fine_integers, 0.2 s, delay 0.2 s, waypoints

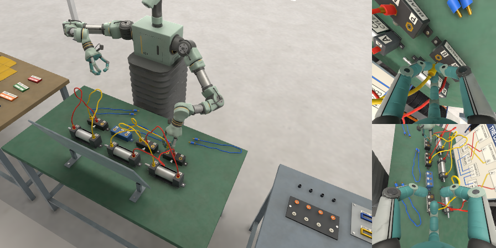R 411 -145 349, 32 70 -64, 91 -42 -1, 27, tips 0 -22 133, 18 11 133, -18 11 133. L 516 358 89, 40 -11 -91, -88 23 -41, 9, tips 0 11 144, 12 -6 146, -12 -6 146. Base. Camera 1335 811 1234, -64 -28 -71, -45 89 6
41119,-14527,34950,-21008,-13390,-9754,2670,0,-2159,13250,1825,1082,13256,-1827,1084,13285,51579,35777,8929,-17372,22504,-4923,919,0,1114,14436,1164,-557,14585,-1241,-591,14575,0,0,0

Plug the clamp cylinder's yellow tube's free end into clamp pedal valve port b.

41103,-14520,34950,-20922,-13453,-9810,2644,0,-2136,13299,1735,1071,13165,-1881,1039,13284,51987,35634,6725,-17270,22564,-4966,2190,0,-1093,12942,-2144,1261,11792,2012,1184,11880,9,-34,1
